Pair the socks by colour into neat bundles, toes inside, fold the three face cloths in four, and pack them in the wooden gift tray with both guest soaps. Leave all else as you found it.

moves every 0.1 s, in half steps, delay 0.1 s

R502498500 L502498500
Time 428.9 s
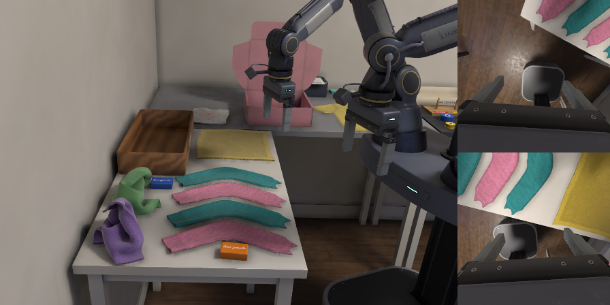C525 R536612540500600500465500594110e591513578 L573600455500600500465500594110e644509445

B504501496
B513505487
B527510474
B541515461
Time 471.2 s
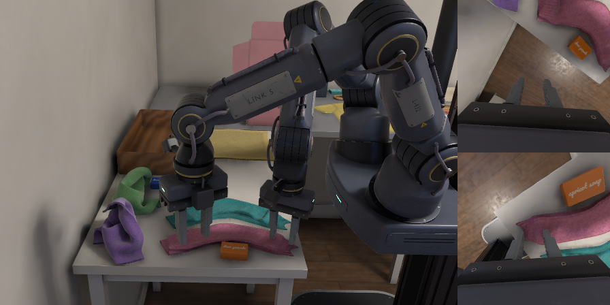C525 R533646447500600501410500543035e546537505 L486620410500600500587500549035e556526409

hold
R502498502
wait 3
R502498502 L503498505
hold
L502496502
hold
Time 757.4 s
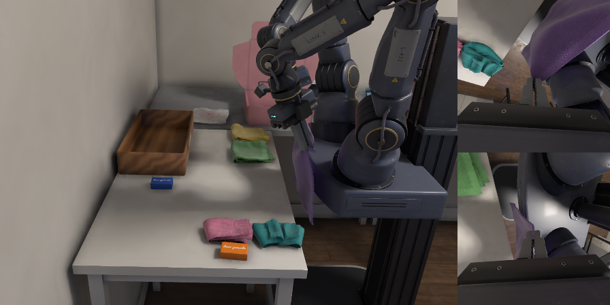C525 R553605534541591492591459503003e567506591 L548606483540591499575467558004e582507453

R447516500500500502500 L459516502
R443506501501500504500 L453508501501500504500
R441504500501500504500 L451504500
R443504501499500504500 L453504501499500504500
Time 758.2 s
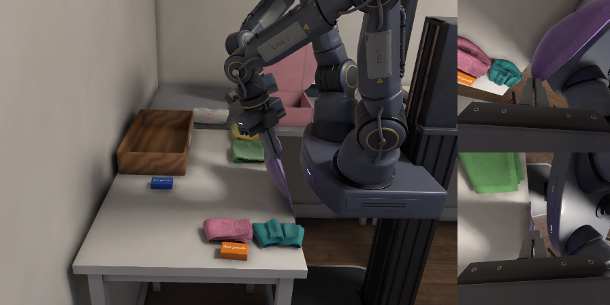C525 R529610534537592492593463503003e554510583 L528611483537593499576470557004e564510457

R443504501501500506500 L447504502501500506500
R443504501498500508500 L445504501498500508500
R439504500498502508500 L441504500498500508500
R438506502500502508500 L441504500500500508500
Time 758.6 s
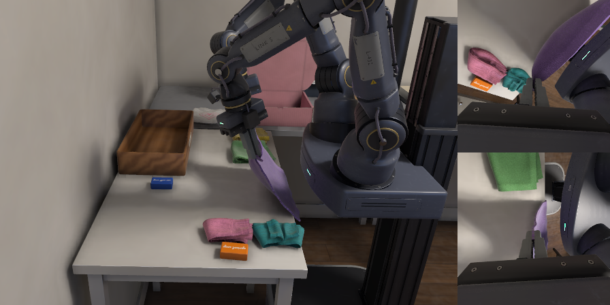C525 R516611534533594492594467502003e548512580 L516612483532595499578474558004e557512458

R440506502500500510500 L443506501500500510500
R441506500500500512500 L443506501500500512500
R441506500500500512500 L440506502500500512500
R441510500500500512500 L441508500500500512500
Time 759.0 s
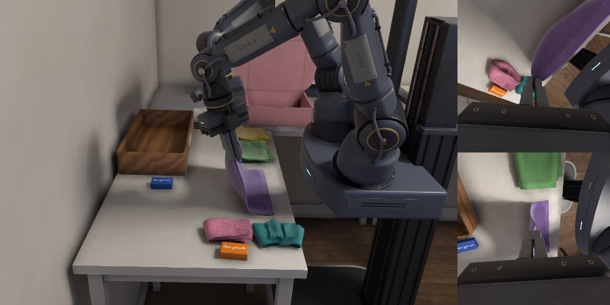C525 R503612534526596492596474502003e543515578 L503614483526597499579479557004e551514460

R441512500499500514500 L441510500501500515500
R439512500501502516500 L440510502501500516500
R441510500501502516500 L440512502501500516500
R445510501501500516500 L445512501499500516500
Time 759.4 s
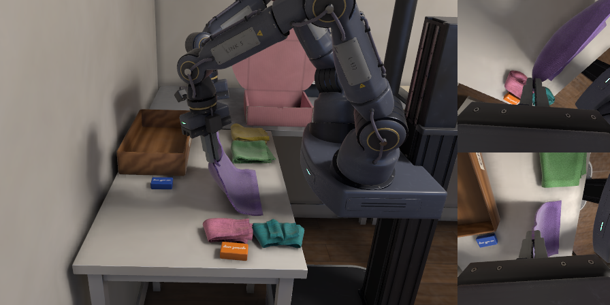C525 R490615534517598492599483501003e539518575 L490616483516599500581487557004e545517461

R453510501499500516500 L451510498499500514500
R467506500500500512500 L467506500500500510500
R482504500 L482502500500500508500
R494500501499500504500 L492500500
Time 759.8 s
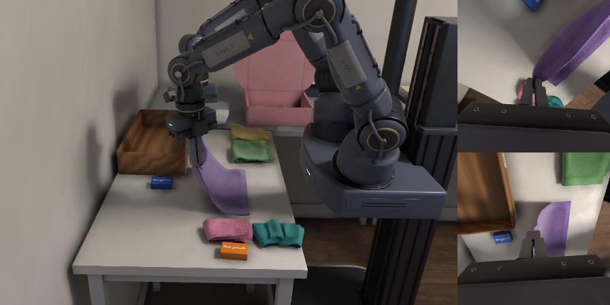C525 R481617534508599492600492501003e536521573 L481618483508600500582493557004e541520462

R500500502
R502498502
hold
hold
hold
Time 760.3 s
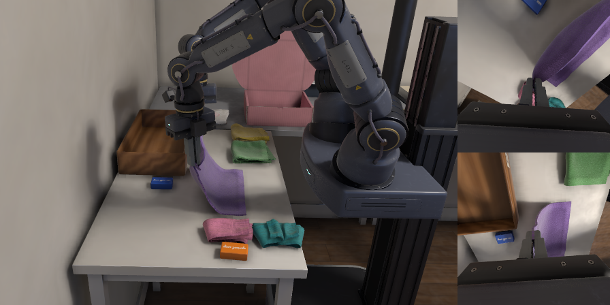C525 R480617534507599491600493501003e536521573 L480618483507600500582495557004e541520462

R504500501501502504500 L506500501500500502500
R506504501500502508500 L508504502499500504500
R512510500500500512500 L510510502500500508500
R514516501500500518500 L514514503500500512500
R518522500500502522500 L518518502499500514500
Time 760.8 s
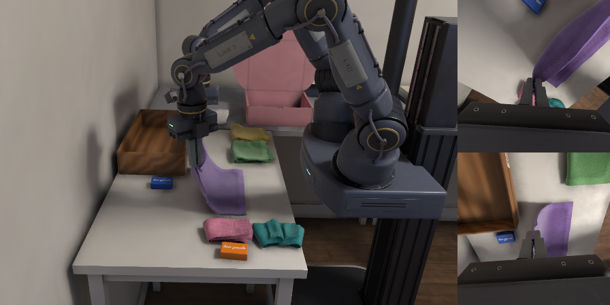C525 R481618534503600491600497501003e538519573 L481619483504600500582497557004e542519462

R520522500499502524500 L522520502501500515500
R522524500499502524500 L522522502502500513500
R522524502501502525500 L522522500500500512500
R522524500502502523500 L524522503500500510500
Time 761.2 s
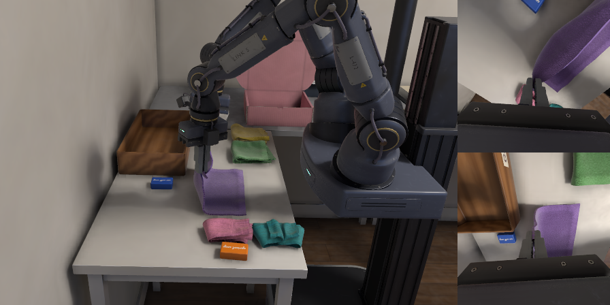C525 R485623534486599491599514499003e544515572 L485624483494600500582505557004e546517461

R524524501500502522500 L524522501500500510500
R524522501500500520500 L522520500500500508500
R524522501500500518500 L524520501500500508500
R524522501500502518500 L524520501
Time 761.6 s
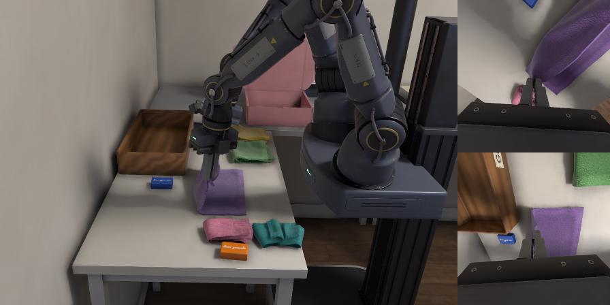C525 R490628534471595492596529498003e550513566 L490629483488599500581510557004e549515462

R524522501501502516500 L524520501499500506500
R522520500501500515500 L522518500
R520516502500500512500 L520516500499500504500
R514512501500500510500 L514510501
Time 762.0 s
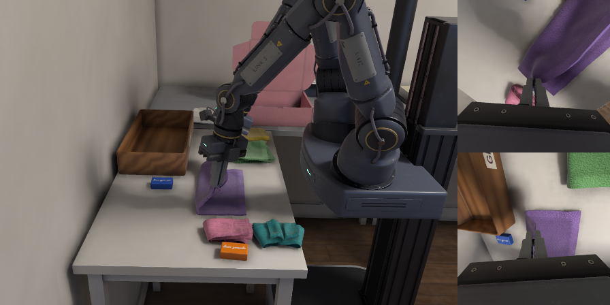C525 R494633534460591492592540498003e556513555 L494633483484599500581514557004e549514463

R510506500 L510506502
hold
R502500502
hold
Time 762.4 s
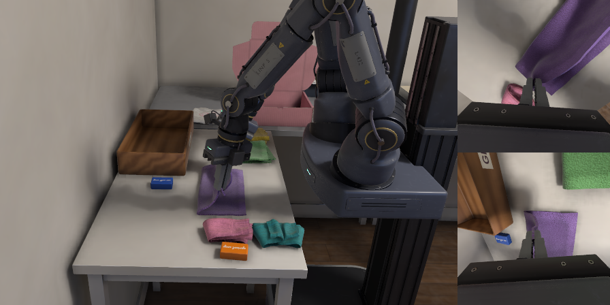C525 R496635534456590492590544498003e559514549 L496635483483598500581514557004e549514464

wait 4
R502498502
hold
hold
R502500502
hold
hold
R504500501500500502500 L504500503500498500500
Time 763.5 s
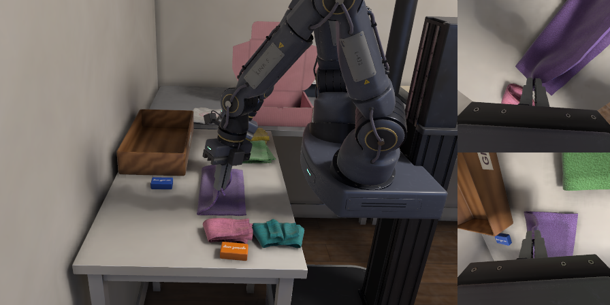C525 R496635534456590492590544498003e559514549 L496635483483599500581514557004e549514464

R506502501501500504500 L506502501
R511506504503502507500 L510506502500498500500
R514510503504502509500 L514510501500496500500
R516514503506502511500 L518514502502494500500
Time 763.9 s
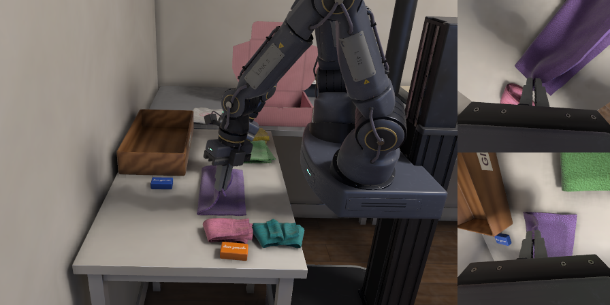C525 R497636534454589493589546498003e561515545 L497636483483599500580514558004e549514464

R517516506508502512500 L518514500502494498500
R517516506506502511500 L518514502500494498500
R517516506505502513500 L518516502501492496500
R517516506504500513500 L518516502501492496500
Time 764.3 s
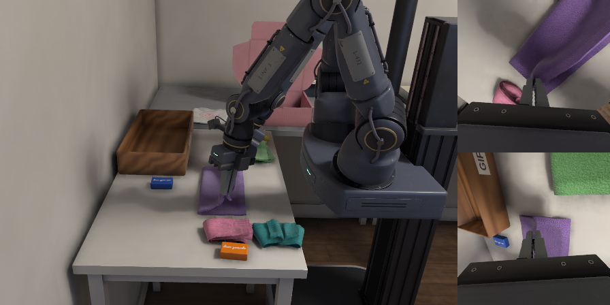C525 R500639535448585498585552499003e569521532 L500639483484599500577513562004e548515465

R517516506504500513500 L518518500503492496500
R517518506502500511500 L520518502503494496500
R515518505502500511500e524536462 L518518502501494494500
R515518505500500510500e519536465 L518518502502494492500e484510507
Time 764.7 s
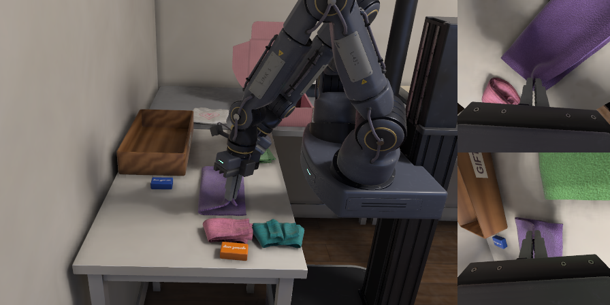C525 R503643536441580500580559500003e577530520 L504643483487599501574510566004e546516466

R515518507500500510500e521538466 L518518504504492493500
R515516505500500510500e518536469 L516516503504494493500
R513514505498500508500e513530476 L514514503502494492500
R509510504499500506500e507522483 L510510502501496494500
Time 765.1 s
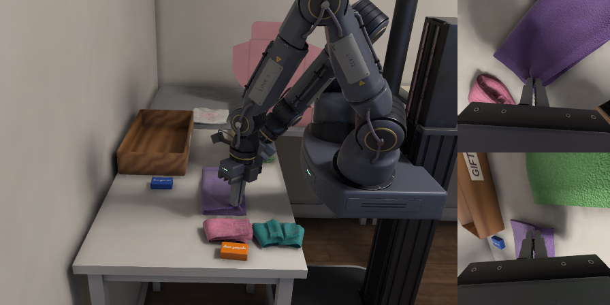C525 R506647537435576500576565500003e581537513 L507647483492600502572504570004e543518467

R505506503e504514489 L508506502501498496500
R504502501500500502500 L504502501
hold
hold
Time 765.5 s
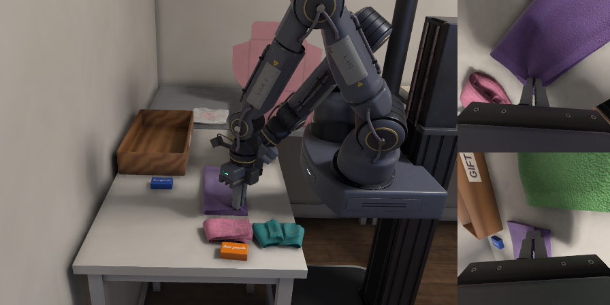C525 R507648537433574500574567500003e582541511 L509649484495600503570501571004e541519466

hold
L502502502
L502508502500500500508
L502508502
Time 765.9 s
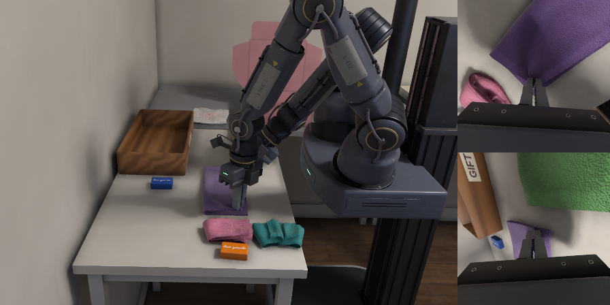C525 R507649537433574500574567500003e583541511 L509649484495600503570501571004e540519466

L502504500500500500516
hold
hold
hold
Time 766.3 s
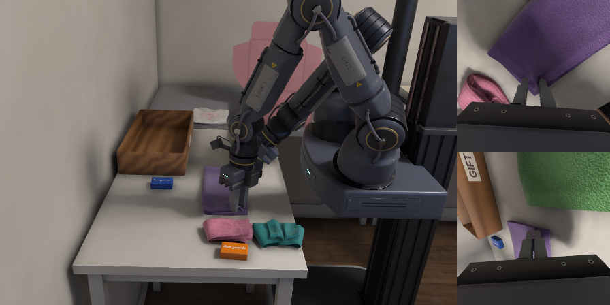C525 R507649537433574500574567500003e583541511 L508650483495600503570501571020e539520467

R502498502500500500510 L502500502500500500508
R502498502500500500508
hold
R502498502
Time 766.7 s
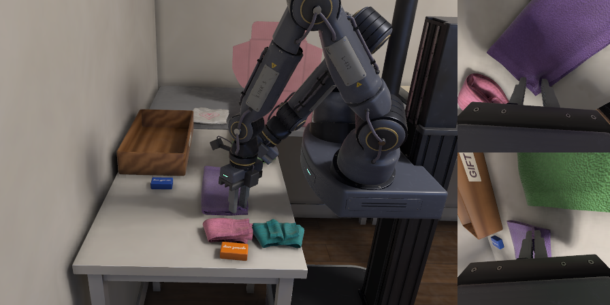C525 R507648537433574500574567500003e582540511 L508650484495600503570501571027e539520467

hold
hold
R502498500500500500507 L502500502500500500508
R502496500
R502494500500500500511 L502500502500500500510
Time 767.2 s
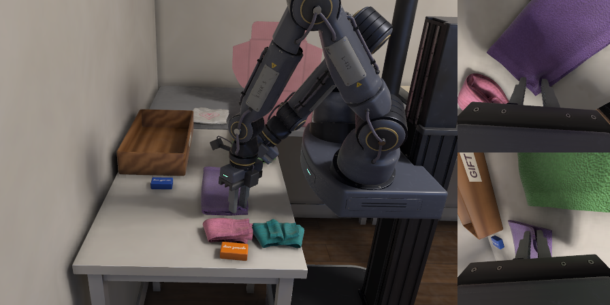C525 R507648537433574500574567500011e583540511 L508650484495600503570501571027e539520467

R504492503 L502498500
R505490503
R508488502 L502492500
R512486500500498498500 L502484500
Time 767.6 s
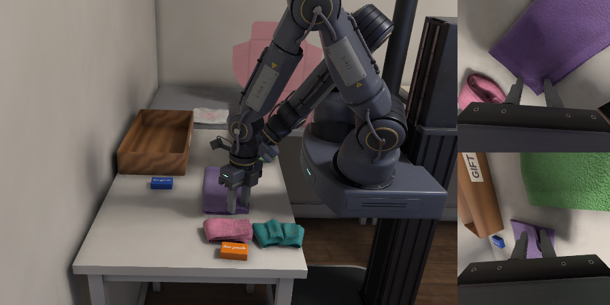C525 R508647537433574500574567500022e583539512 L508650484495600503570501571037e539520466

R522478500501498494500 L504468501
R529468498504496491504 L502454498500502500500
R524462495507490485500 L501444496500506500500
R516460493510486480507 L498440491500508500500
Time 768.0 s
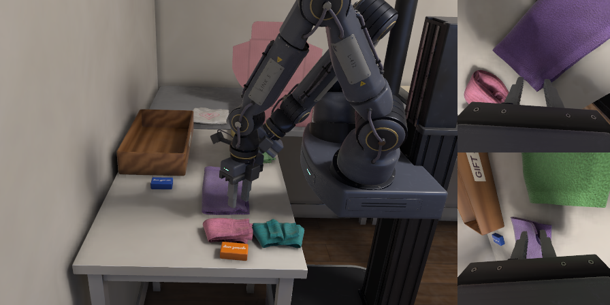C525 R512643537436577500577564502022e587532517 L509644483496600503571501571037e545517464

R506466491513480478500 L495448487500508500500
R500470490516476479503 L491456484500506500500
R498476489516474481500 L491466482500506500500
R496478487516472483503 L489470482502508500503
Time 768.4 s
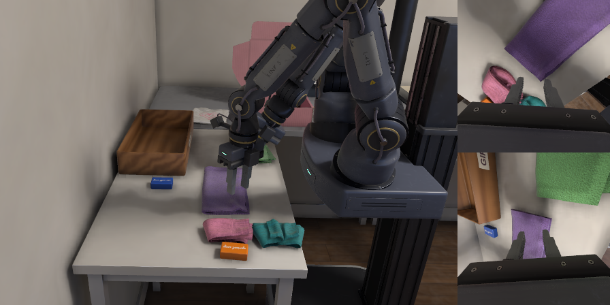C525 R513636535448586500584551519032e583518533 L507634480496600504574501567037e554513459

R496482487515470485500 L489474482502508500500
R496484487515470487500 L487474483502506500500
R495486487513470486500 L486476481500506500500
R495488487513470486505 L484478480500508500500
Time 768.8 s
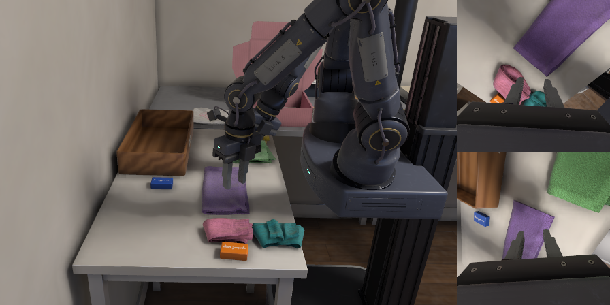C525 R512632532458591500583538542035e576512545 L505628476496600505578500563040e558512456

R493490484513470486500 L483480482502508500500
R493492482511468486500e450496545 L481480482502508500500
R491494482509468485500 L481480482500510500500
R491494484507468487505 L479480484500510500500
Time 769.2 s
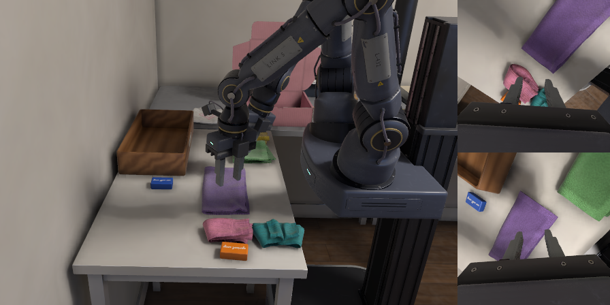C525 R511630528468595500574525562040e567510553 L501624472496600506581499558040e559512454

R492494480507466487500 L475480483500510500500
R490496480507466487500 L473482484500510500500
R490498480507466487500 L471484484500510500500
R490498480507468487504 L471484484502510502500
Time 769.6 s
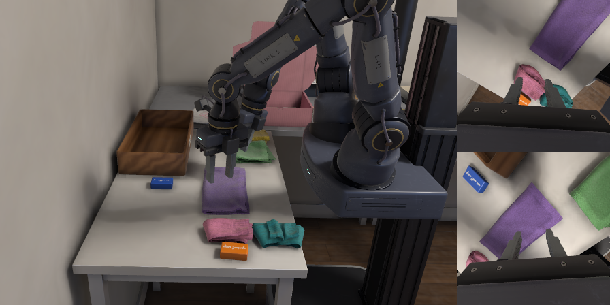C525 R508629524477597499559515580045e558511559 L496620468497600507585499552040e558513453

R490498480507466487500 L470484486502510502500
R488498479507466487500 L468486487500510500500
R486498479504466489500 L464488487500510500500
R486498479502466488504 L464488487500510502500
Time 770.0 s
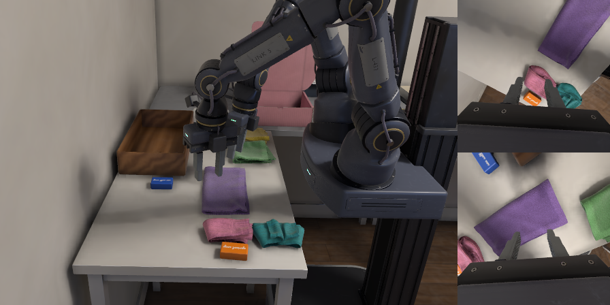C525 R506629520487599500539505592049e549514561 L489617465497600508589499546040e555515451

R488498479502466488500 L464488487500510502500
R488498479502466488500 L464490489500510500500
R488498479502470490500 L465494489500510500500
R487498483502474492500 L471494492500508502500
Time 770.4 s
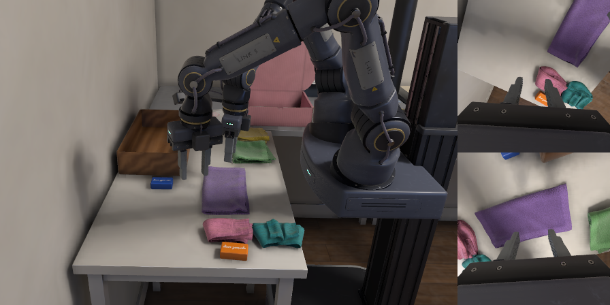C525 R503628515495600500515501599053e542519562 L481615462497600508592499539040e551518451

R492498488501480494500 L480496496500506502500
R497498493499488496500 L488496498500504502500
hold
R502500500500498500500 L500498502
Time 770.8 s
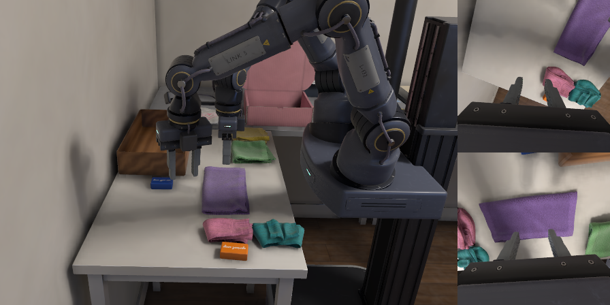C525 R500628512500600500500500600053e538522562 L476615460497600508594500535040e547520450

hold
hold
R500502502
R500510500
